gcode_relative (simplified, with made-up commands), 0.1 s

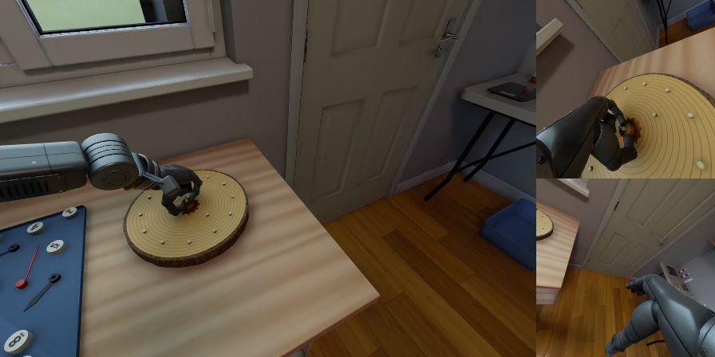R 300 -379 361, 0 0 -100, 100 0 0, 96, tips 15 -12 123, 21 106 124, 4 106 125, -13 107 122, -28 104 102. L 576 224 34, 0 1 -100, -91 41 0, 11, tips 19 -29 106, 18 -64 108, 7 -45 63, -10 -42 56, -22 -42 51. Base. Head 3 29. Camera 186 4 463, 75 5 -65, 5 -100 -1

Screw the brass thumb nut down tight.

T2 G91 G1 X0.4 Y-0.4 Z0.0 A-0.2 B-0.1 C-6.8 S0.0
